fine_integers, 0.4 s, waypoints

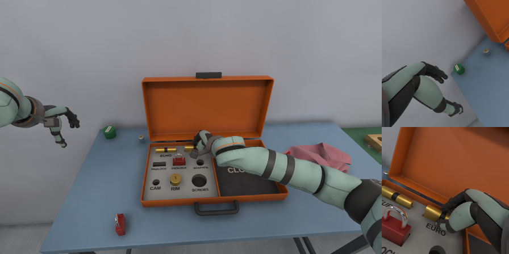R 597 -52 36, 26 40 -88, 97 -8 25, 9, tips 13 27 104, 18 50 106, 3 48 105. L 550 301 160, 6 0 -100, -100 1 -6, 60, tips 13 -3 105, 18 -76 106, 3 -76 106. Base. Camera 165 -5 492, 76 -6 -64, -6 -100 1
59673,-5245,3572,-21082,-20607,-7250,940,1251,2709,10445,1834,5016,10635,321,4802,10526,54991,30080,16013,-21876,21996,-652,5998,1251,-324,10468,1799,-7586,10567,340,-7578,10566,0,0,0

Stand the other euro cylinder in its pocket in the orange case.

59617,-5522,4604,-21107,-20653,-7203,2248,1261,1855,10440,1839,5699,10529,323,5731,10511,55002,30094,16007,-21873,21992,-645,5964,1258,-331,10470,1795,-7607,10565,335,-7599,10567,0,1,0
